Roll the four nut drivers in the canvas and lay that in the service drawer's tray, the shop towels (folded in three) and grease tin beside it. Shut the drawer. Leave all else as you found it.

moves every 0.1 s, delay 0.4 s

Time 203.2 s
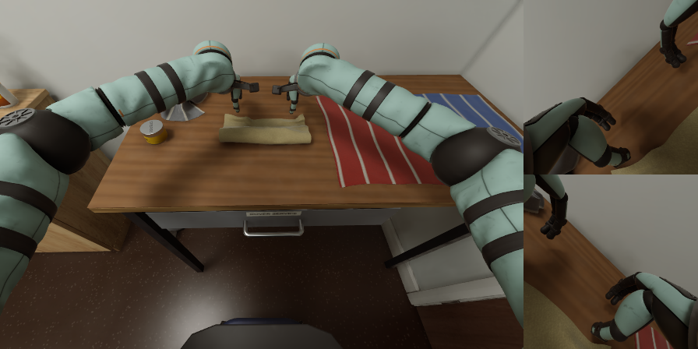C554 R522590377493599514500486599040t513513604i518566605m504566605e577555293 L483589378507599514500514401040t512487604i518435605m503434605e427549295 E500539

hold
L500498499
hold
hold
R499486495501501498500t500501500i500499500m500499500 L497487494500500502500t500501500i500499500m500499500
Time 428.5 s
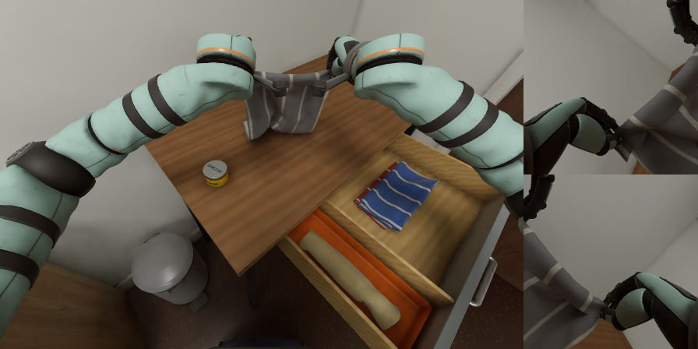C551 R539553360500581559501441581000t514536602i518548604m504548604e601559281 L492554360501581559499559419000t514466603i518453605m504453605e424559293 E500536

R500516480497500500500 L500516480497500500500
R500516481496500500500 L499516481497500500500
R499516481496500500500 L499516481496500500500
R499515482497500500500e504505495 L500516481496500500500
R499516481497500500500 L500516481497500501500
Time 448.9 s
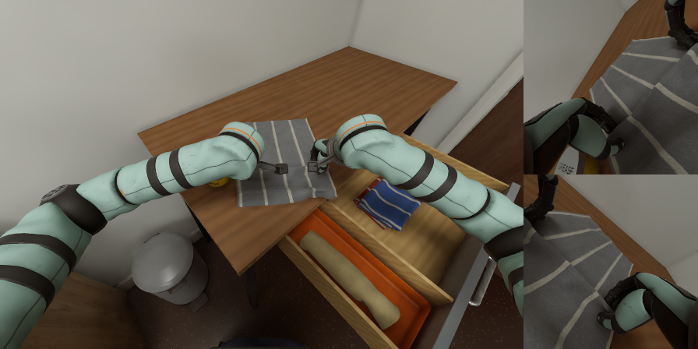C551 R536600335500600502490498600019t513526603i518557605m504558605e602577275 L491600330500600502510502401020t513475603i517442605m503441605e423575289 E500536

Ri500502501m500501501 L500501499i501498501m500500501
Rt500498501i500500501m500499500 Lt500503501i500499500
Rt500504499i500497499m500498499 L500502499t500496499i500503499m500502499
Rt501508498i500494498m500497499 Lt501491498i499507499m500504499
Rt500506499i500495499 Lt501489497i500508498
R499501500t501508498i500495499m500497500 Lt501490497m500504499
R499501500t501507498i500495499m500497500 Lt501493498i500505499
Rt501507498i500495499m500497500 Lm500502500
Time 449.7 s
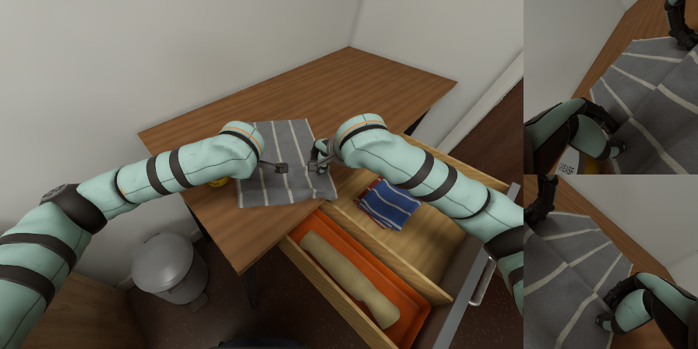C551 R536600335500600502490498600015t513528603i518555605m504556605e602577275 L491600330500600502510502401017t513473603i518444605m503443605e423575289 E500536

R499502498 L499501498
Ri500497499m500498500 Lt500497499i500503499m500502500
Lm500502500
Rt499500500i500499500
R500502498t499498501i500500501m500500501 Lt500498500i500502500
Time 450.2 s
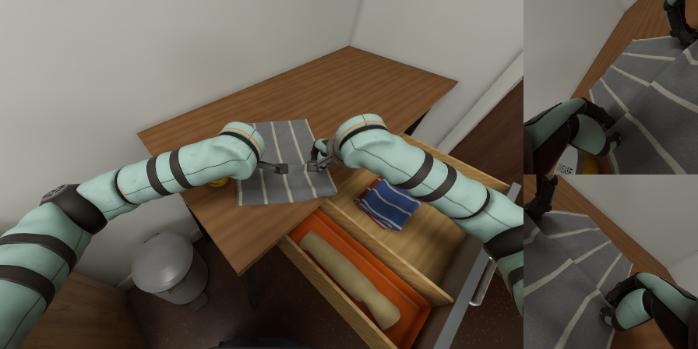C551 R536600335500600502490498600002t514536601i518549604m504552604e601577275 L491600330500600502510502401003t514464601i518450603m503447604e423575288 E500536

R500503498t500503499i500497499m500499500 Lt500497499i500503499m500502500
Rt501505499i499496499m500498500 Lt500496499
Rt501506498i499495499 Li500504499
R499502499m500498500
Rt501506498m500498500 L500502499m500502500
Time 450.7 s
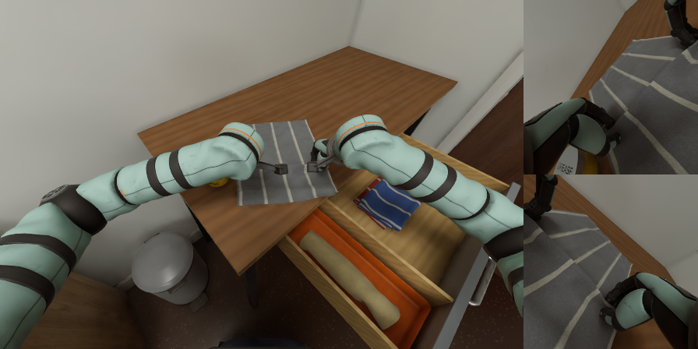C551 R536600335500600502490498599003t513535602i518549604m504551604e602577275 L491600330500600502510502401001t514464602i518451603m503449604e423575288 E500536

R500503499 Lt500496499
Ri500495498m500497499 L500501499
Lt500495498
Li499505499m500502500
R500502499t501507498
hold
Lt500494498
Lm500502499
Ri500494498
hold
Lm500502500
hold
hold
Li500506498
hold
hold
Lm500502499
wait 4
R500501499 L499500499
R500499499 L499498499
R500495499 L500494499
R500491498 L500490499500501500500
R499488498t500507497 L500488499
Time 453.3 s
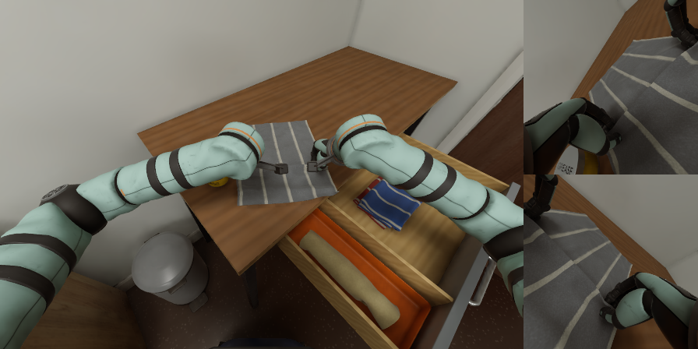C551 R536600335500600502490498600000t514536603i518548604m503549604e601577275 L491600330500600502510502401000t514464602i517452604m503451604e422575289 E500536

R499486498 L499486499
R499486499499500500500 L499485499
R499485500 L499485500
R500482502 L500483501
R500481502 L499481502
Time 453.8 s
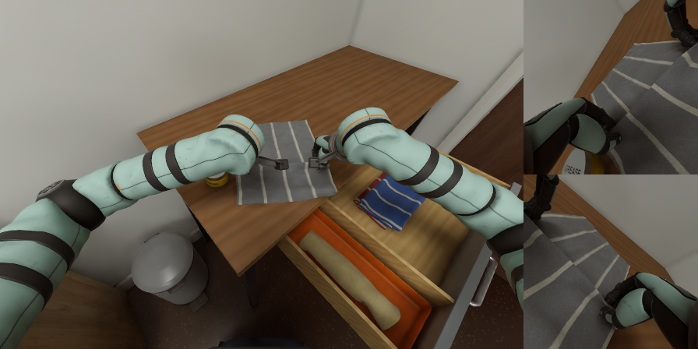C551 R536596334500600502490498600000t514536603i518548604m503549604e602574276 L491596330500600502509502400000t514464602i517452604m503451604e422572289 E500536

R499479502 L499479502
R499478503 L500478502
R499477503 L499476503
R499476502 L499476503
R499475501 L499476501e504487504
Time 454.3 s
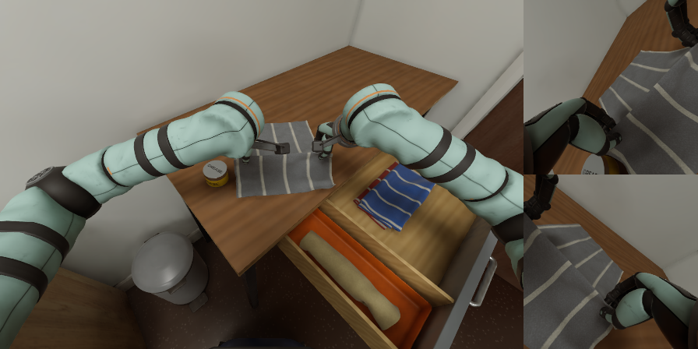C551 R536587335500600501490499600000t514536603i518548604m503549604e601568279 L490586331500600501509501400000t514464602i517452604m503451604e423565291 E500536

R499475500 L499475500e504487503
R500474500 L500474499e504484503
R500472499 L500472499e504481502
R499470498 L499470499e504479502
R499467499 L499466498e504477502
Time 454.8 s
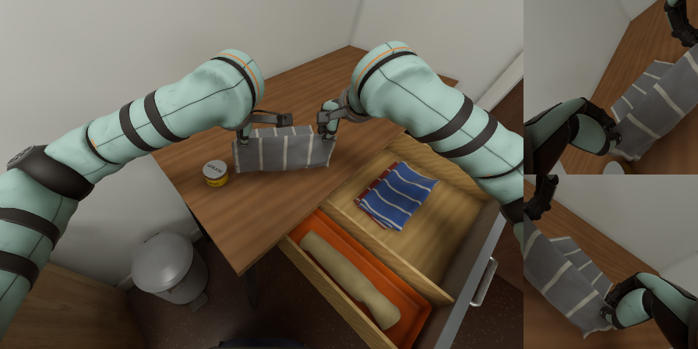C551 R536574337500600501490499600000t514536603i518548604m503549604e600559282 L490574332500600501509501400000t514464602i517452604m503451604e424556293 E500536

R500466499 L499466498e504476501
R500465499 L500466499e503471499
R499466499 L500466499500500500500e501469497
R499468498 L499468498e502475497
R499472498 L499472498e504483498
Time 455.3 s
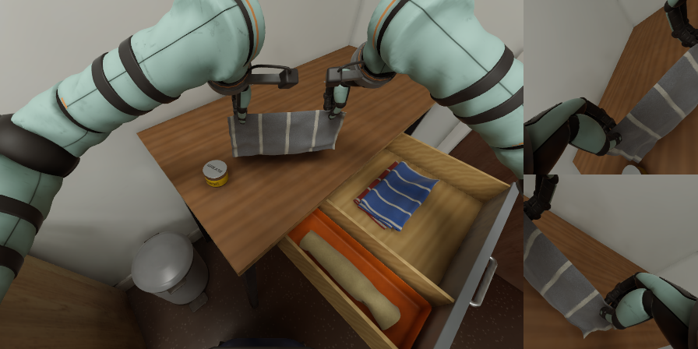C551 R536558337500600501490499600000t514536603i518548604m503549604e598548284 L490557332500600501510501400000t514464602i517452604m503451604e425543294 E500536

R500477499 L499477499e505488499
R500484499 L500483499e506493500
R500489499 L500489499
R499493499 L499494499
L499497498
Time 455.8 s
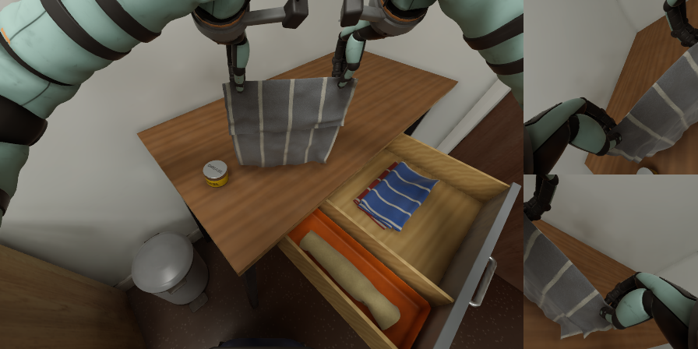C551 R536541337500600501490499600000t514536603i518548604m503549604e596537285 L490541333500600501509501400000t514464602i517452604m503451604e426528292 E500536

hold
hold
hold
hold
hold
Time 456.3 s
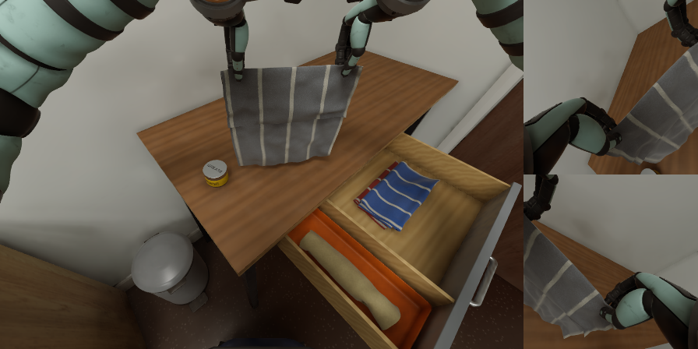C551 R536539337500600501490499600000t514536603i518548604m503549604e595535285 L490539333500600501510501400000t514464602i517452604m503451604e427527292 E500536

hold
hold
hold
hold
hold
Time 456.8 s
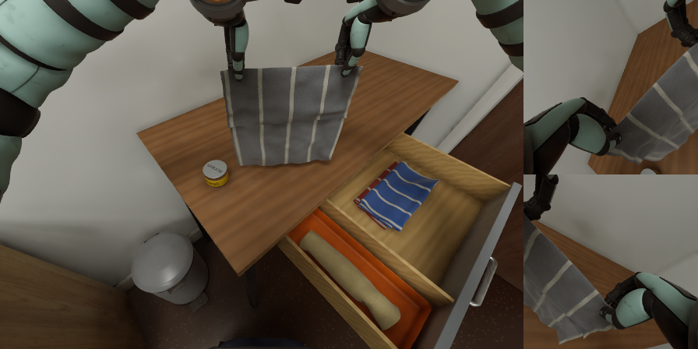C551 R536539337500600501490499600000t514536603i518548604m503549604e595535285 L490539333500600501510501400000t514464602i517452604m503451604e427527292 E500536

hold
hold
hold
hold
hold
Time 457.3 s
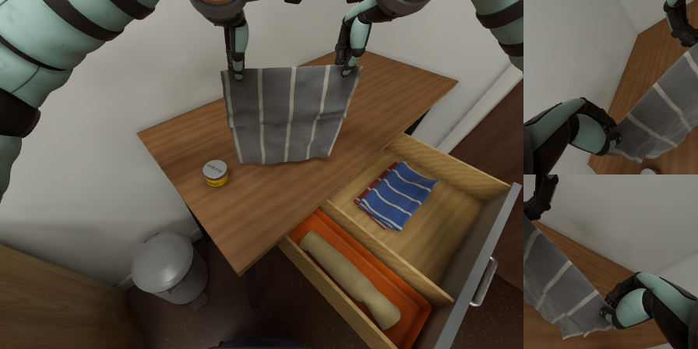C551 R536540337500600501490499600000t514536603i518548604m503549604e595535285 L490539333500600501510501400000t514464602i517452604m503451604e427527292 E500536

hold
hold
hold
hold
hold
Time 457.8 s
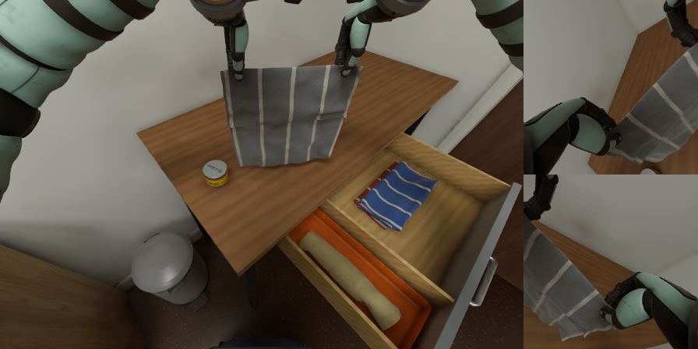C551 R536540337500600501490499600000t514536603i518548604m503549604e595535285 L490539333500600501510501400000t514464602i517452604m503451604e427527292 E500536

hold
hold
hold
hold
hold
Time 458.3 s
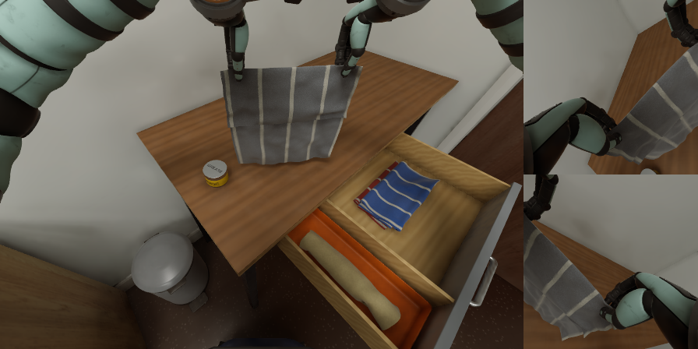C551 R536540337500600501490499600000t514536603i518548604m503549604e595535285 L490539333500600501510501400000t514464602i517452604m503451604e427527292 E500536

hold
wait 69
B497498503
B488493511
B477487521
B466481531
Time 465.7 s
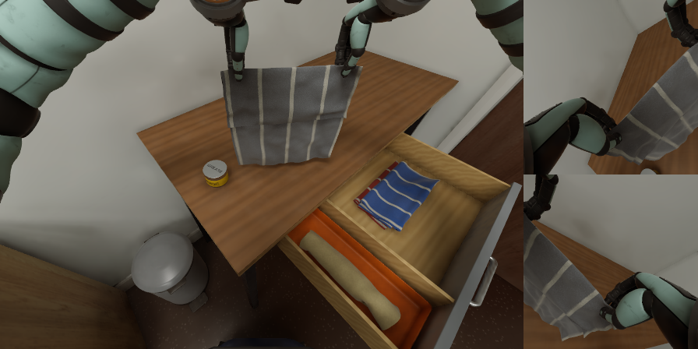C551 R536540337500600501490499600000t514536603i518548604m503549604e595535285 L490539333500600501510501400000t514464602i517452604m503451604e427527292 E500536

B457476539
B451472545
B448470549
B448469550
B449470548
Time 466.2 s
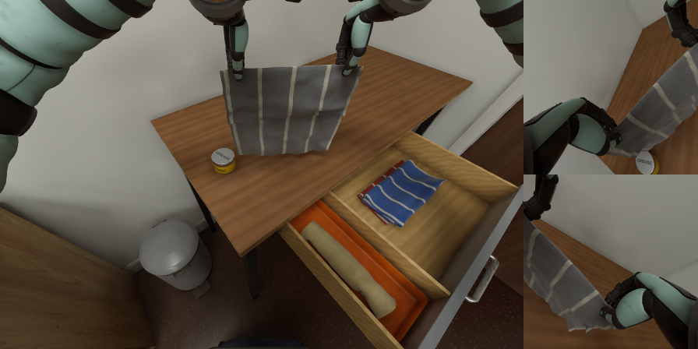C551 R536539336500600501490499600000t514536603i518548604m503549604e596534284 L490539332500600501510501400000t514464602i517452604m503451604e427526291 E500536

B454473543
B461477536
B470483528
B480489518
B491495508
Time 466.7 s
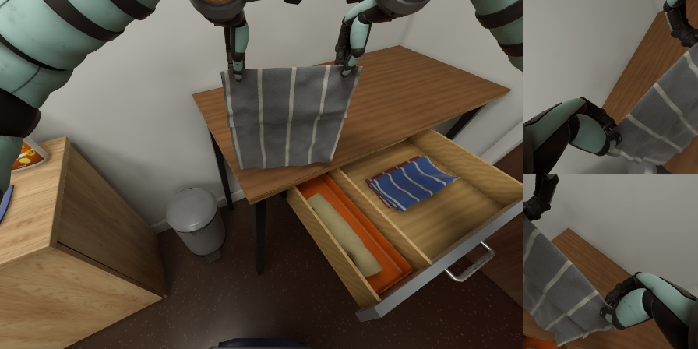C551 R536539337500600501490499600000t514536603i518548604m503549604e595535286 L490539333500600501509501400000t513464602i517452604m503451604e427527293 E500536

B494494504
B489485506
B480474510
B473465514
B468458517
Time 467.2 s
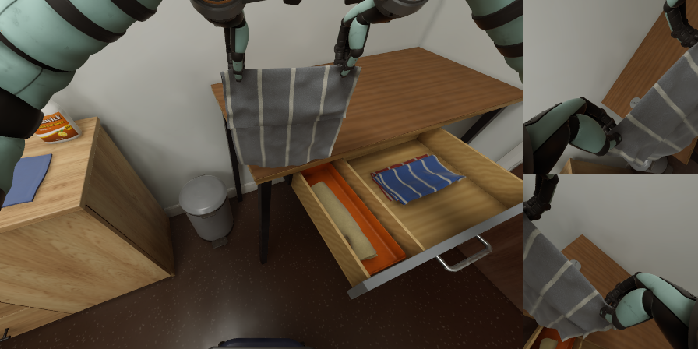C551 R536540338500600500490500600000t514536602i518548604m503549604e595535285 L490540333500600501510501400000t513464602i517452604m503451604e428528292 E500536

B465453519
B464452520
B465455519
B468459517
B474466515
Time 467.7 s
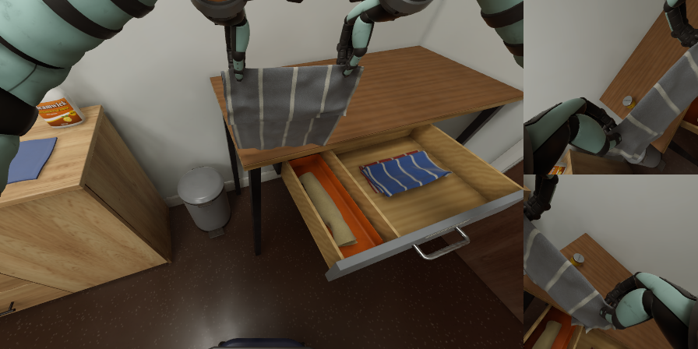C551 R536539337500600501490499600000t514536602i518548604m503549604e595535285 L490539332500600502509502400000t513464602i517452604m503451604e427527293 E500536

B481475511
B489486506
B497494502
B501494501
B502487503
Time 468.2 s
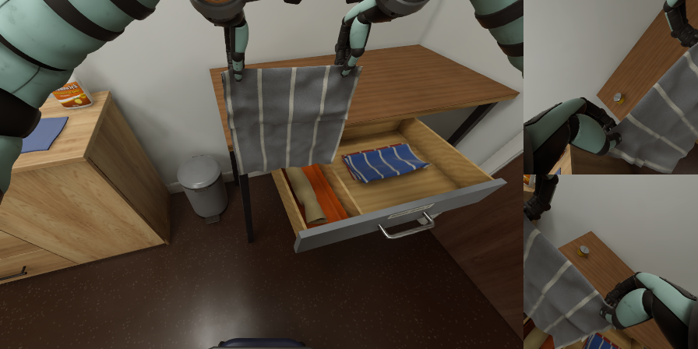C551 R536539338499600501490499600000t514536602i518548604m503549604e593535287 L490539333499600502509502400000t513464602i517452604m503451604e425528294 E500536

B503479505
B504472506
B505465507
B506459509
B507453511
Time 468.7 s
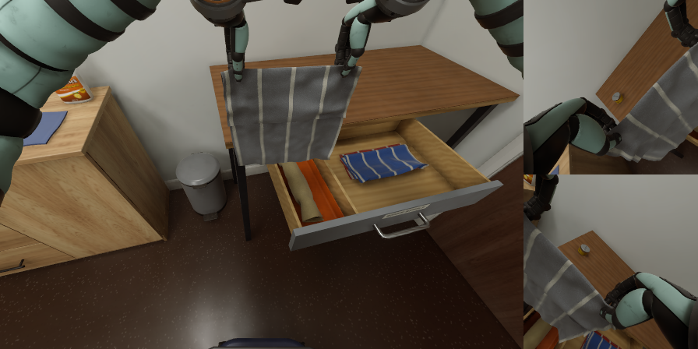C551 R536539337500600501490499600000t514536602i518548604m503549604e597535285 L491539333500600501509501400000t513464602i517452604m503451604e429527292 E500536

B507448512
B508443513
B509439514
B509435515
B510432516
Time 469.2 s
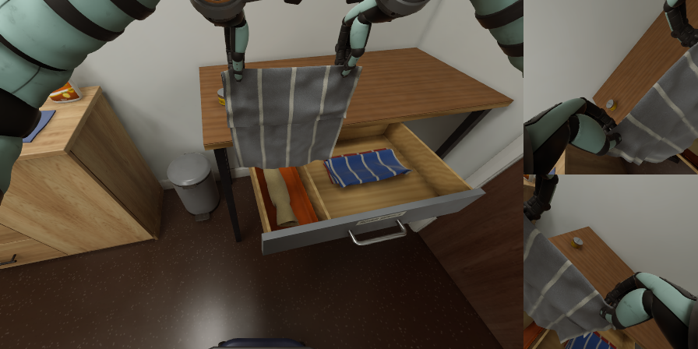C551 R536540337500600501490499600000t514536602i518548604m503549604e596535285 L490539333500600501509501400000t513464602i517452604m503451604e428527292 E500536

B510431516
B510431516
B510430516
B510430516
B510432516
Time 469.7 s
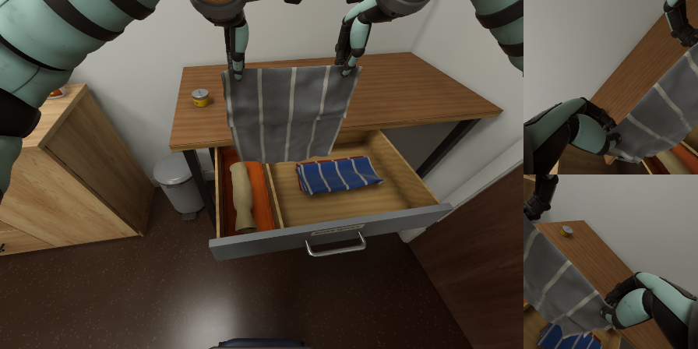C551 R536540337500600501490499600000t514536602i518548604m503549604e591535284 L490539333500600501509501400000t513464602i517452604m503451604e423527292 E500536

B510434515
B509437514
B508441513
B507446513
B507451512
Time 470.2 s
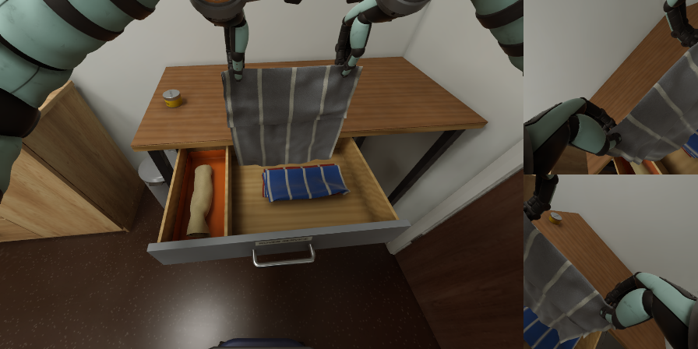C551 R536540337500600501490499600000t514536602i518548604m503549604e591535284 L490539333500600501510501400000t513464602i517452604m503451604e423527292 E500536

B506457510
B505463508
B504469507
B504476506
B503483504
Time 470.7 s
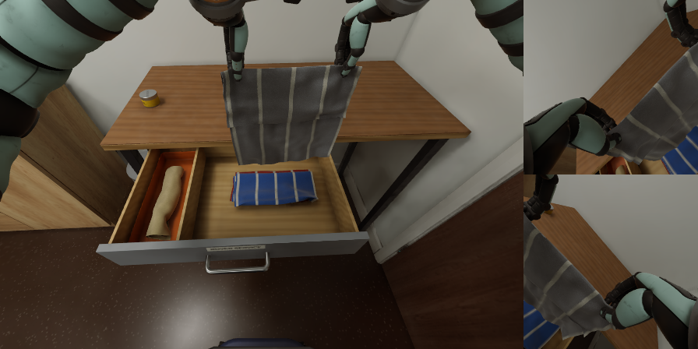C551 R536540337500600501490499600000t514536602i518548604m503549604e592535284 L490539333499600501510501400000t513464602i517452604m503451604e424527292 E500536

B501491502
hold
hold
hold
hold
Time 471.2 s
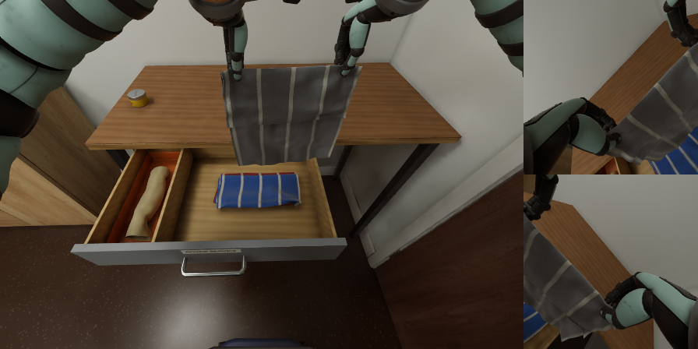C551 R536540337500600501490499600000t514536602i518548604m503549604e594535285 L490539332499600501510501400000t513464602i517452604m503451604e425527292 E500536

hold
hold
hold
hold
hold
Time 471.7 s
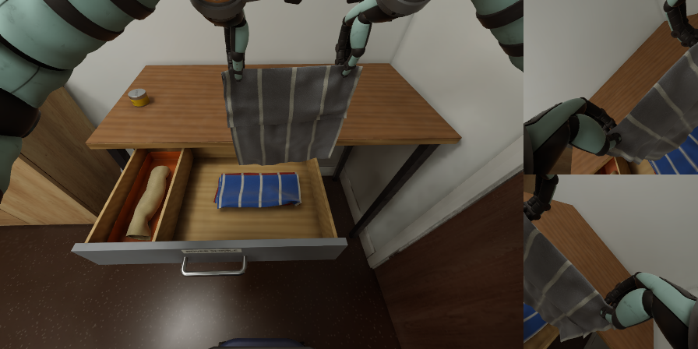C551 R536540337500600501490499600000t514536602i518548604m503549604e595535285 L490539333500600501510501400000t513464602i517452604m503451604e427527292 E500536

hold
hold
hold
hold
hold
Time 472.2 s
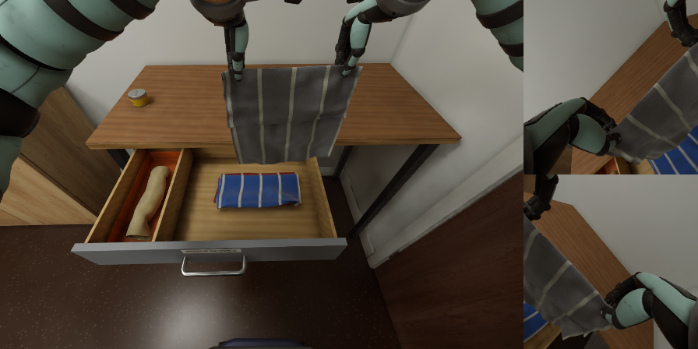C551 R536540337500600501490499600000t514536602i518548604m503549604e595535285 L490539333500600501509501400000t513464602i517452604m503451604e427527292 E500536

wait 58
R497499498 L497499498
R494499497500501500500 L494500498500501500500
R491500495 L491500497
R489501494500502500500 L488501497499502500500
R487501493500502500500 L486502496
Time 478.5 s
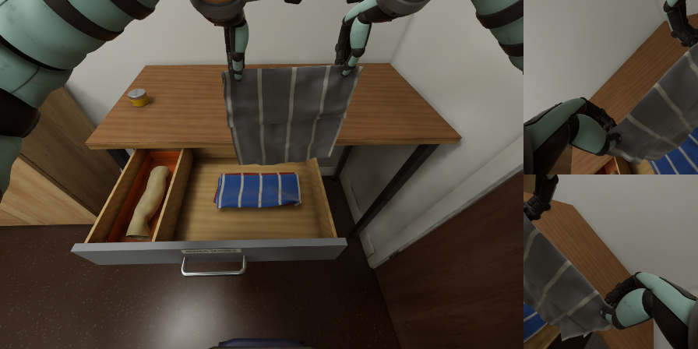C551 R536540337500600501490499600000t514536602i518548604m503549604e595535285 L490539332500600501509501400000t513464602i517452604m503451604e426527292 E500536

R485501492500502500500 L485503496500502500500
R485503492500503500500 L485503496500503500500
R486503493 L487503496
R489503493499502500500 L489504496499501500500
R492504494 L492504496499502500500
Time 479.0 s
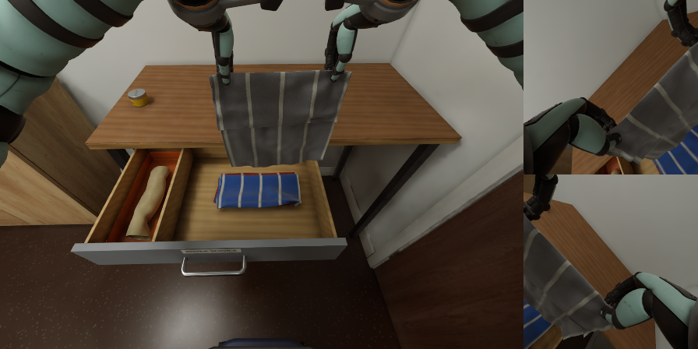C551 R530541334500600500494500600000t514536602i518548604m503549604e592533286 L484541331500600501506501400000t513464602i517452604m503451604e420530291 E500536

R495505494500501500500 L494505497e496513501
R496508495 L496507497
R497510496 L498510497
R498511495500501500500 L498512496500501500500
R498512495 L498513496
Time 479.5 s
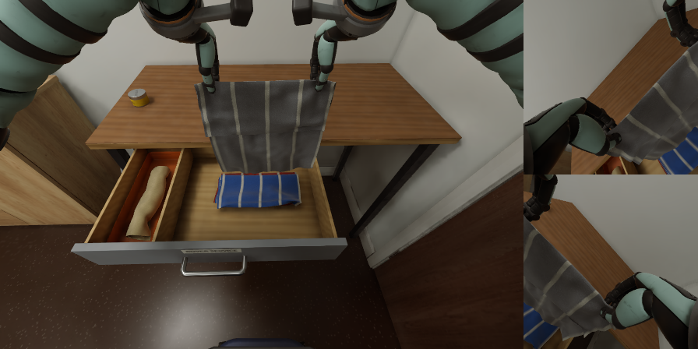C551 R524544331500600500497500600000t514536602i518548604m503549604e590531287 L478544330500600500503500400000t513464602i517452604m503451604e414534290 E500536

R498513495e500513502 L498512496
R498512496e500514502 L498512497
R499510497e499511502 L499510497
R499508497 L499508497
R499505498 L500504498
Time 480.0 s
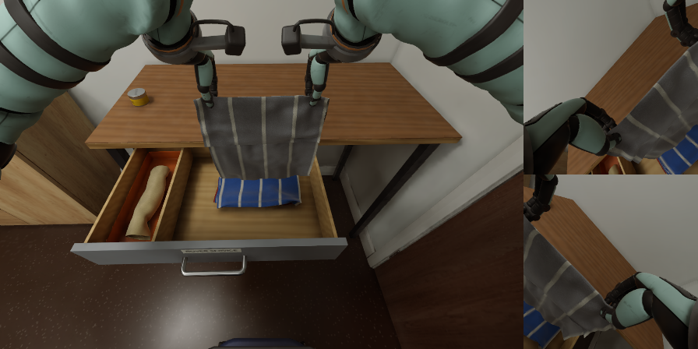C551 R523551329500600500498500600000t514536602i518548604m503549604e590535287 L477551329500600500502500400000t513464602i517452604m503451604e412539289 E500536

R500501498 L500501498
hold
hold
hold
hold
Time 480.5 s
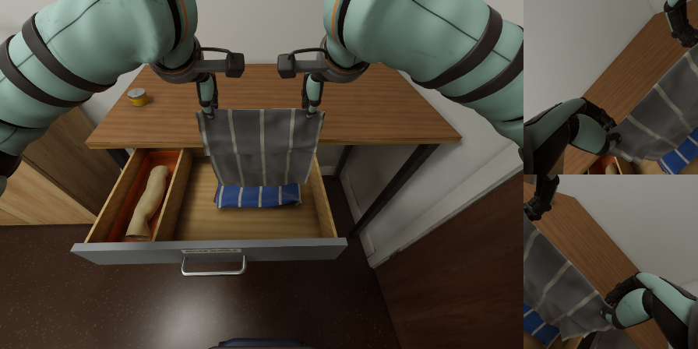C551 R522556329500600500498500600000t514536602i518548604m503549604e591538288 L477556328500600500502500400000t513464602i517452604m503451604e411542289 E500536

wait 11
R500500498 L500500498
R500503497 L500503497
R500506495 L500506495
R500508494 L500508494
R500511494 L500510494e500514500
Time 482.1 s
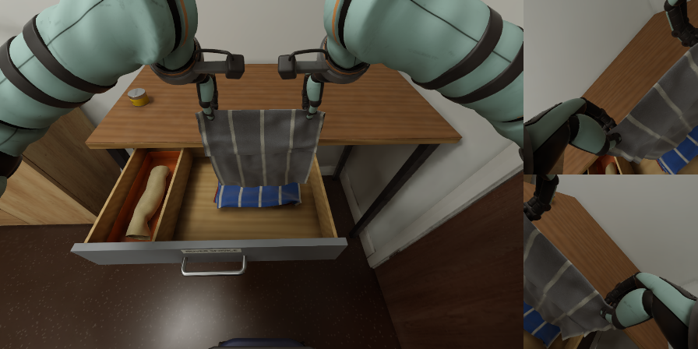C551 R522556329500600500498500600000t514536602i518548604m503549604e591538288 L477556328500600500502500400000t513464602i517452604m503451604e410542289 E500536

R500513494 L500513495500501500500
R500513495 L500513495
R500513497 L500513497
R500512502500501500500 L500513501
R499512506 L500512506
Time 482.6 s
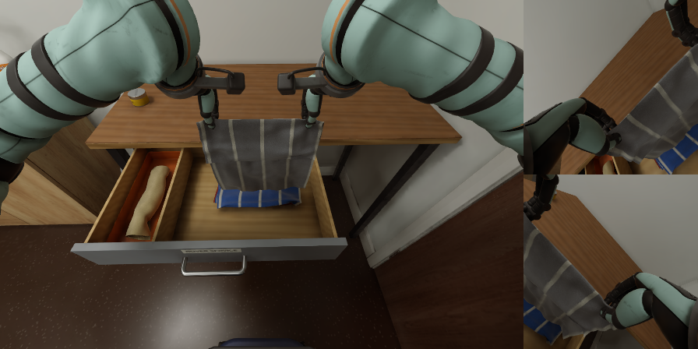C551 R523561327500600500499500600000t514536602i518548604m503549604e592541287 L477561326500600500501500400000t513464602i517452604m503451604e409547289 E500536

R499511509 L500510509
R500508511e496517502 L500508510
R500506511 L500507511
R500506511 L500506511
R500507511 L500507512
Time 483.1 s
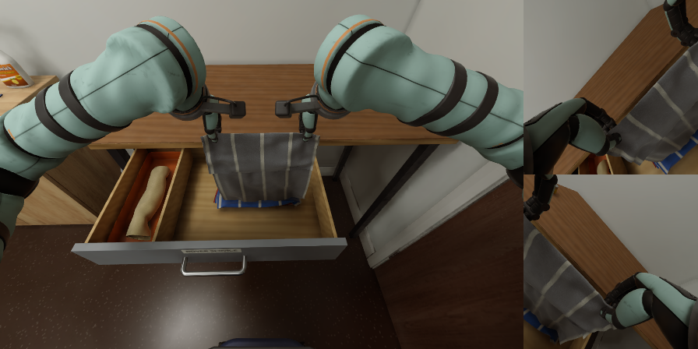C551 R522569328500600500499500600000t514536602i518548604m503549604e592547288 L477569328500600500501500400000t513464602i517452604m503451604e409554289 E500536

R500509512 L500509512e508518500
R500510513501500500500 L500510512501500500500
R500511512 L500511512502500500500
R500511512502500500500 L500512512
R500511512 L500511512502500500500
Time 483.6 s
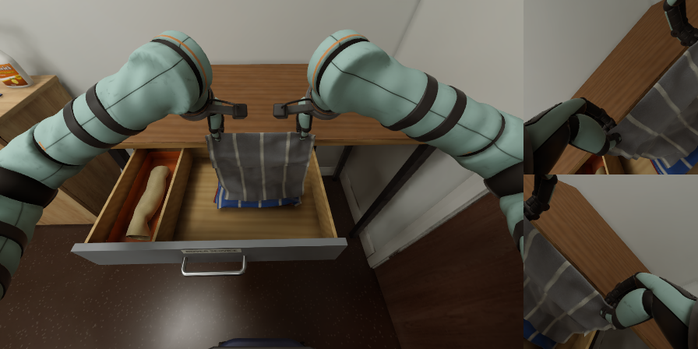C551 R522574335500600500499500600000t514536602i518548604m503549604e590553288 L477574334500600499501499400000t513464602i517452604m503451604e412561289 E500536

R499511512502500500500 L499510512502500500500
R500510511503500500500 L500510511503500500500
R500509511504500501500 L500510510503500500500
R500510510504500501500 L500509510504500500500
R500510510505500500500 L500509511505500500500
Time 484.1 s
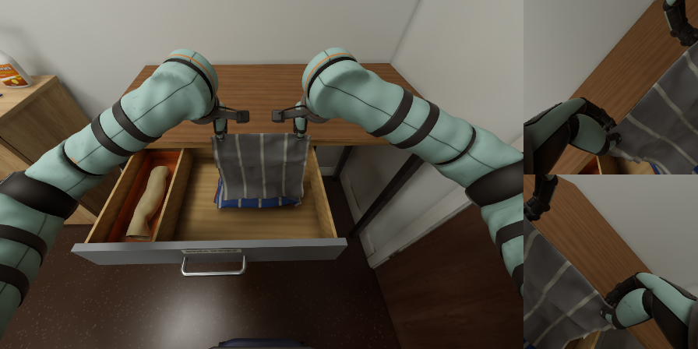C551 R522581343500600501499499600000t514536602i518548604m503549604e587559288 L476581342500600502501502400000t513464602i517452604m503451604e415568288 E500536

R500509511506500500500 L500510511506500500500
R499509511506500500500 L500510510507500500500
R499509510506500500500 L500509509507500500500
R500508508506500500500 L499508508506500500500
R500506506506500500500 L499506507505500500500
